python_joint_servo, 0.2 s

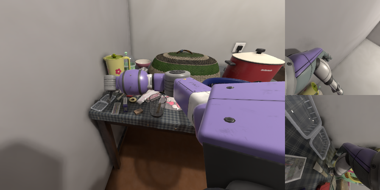R joints 103 58 -78 86 24 -69 24, 637 -462 28, 1 -71 -71, 100 2 0, 6, tips 15 32 124, 15 62 125, 7 44 74, -10 41 66. L joints 105 16 -29 120 46 -50 110, 455 -82 526, -9 -98 16, -95 4 -31, 96, tips 15 12 123, 21 -106 124, 4 -106 125, -13 -107 122. Torso joints 323. Camera 165 -72 407, 47 -67 -57, -82 -58 0
right.servo_j([1.793, 1.015, -1.362, 1.501, 0.421, -1.210, 0.427])
right.gripper.move(0.006)
right.move_thumb(0.015, 0.032, 0.124)
right.move_index(0.015, 0.062, 0.125)
right.move_middle(0.007, 0.044, 0.074)
right.move_ring(-0.010, 0.041, 0.066)
left.servo_j([1.835, 0.279, -0.502, 2.093, 0.802, -0.872, 1.926])
left.gripper.move(0.096)
left.move_thumb(0.015, 0.012, 0.123)
left.move_index(0.021, -0.106, 0.124)
left.move_middle(0.004, -0.106, 0.125)
left.move_ring(-0.013, -0.107, 0.122)
torso.move(0.323)

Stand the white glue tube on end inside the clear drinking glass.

right.servo_j([1.770, 1.009, -1.366, 1.488, 0.398, -1.192, 0.448])
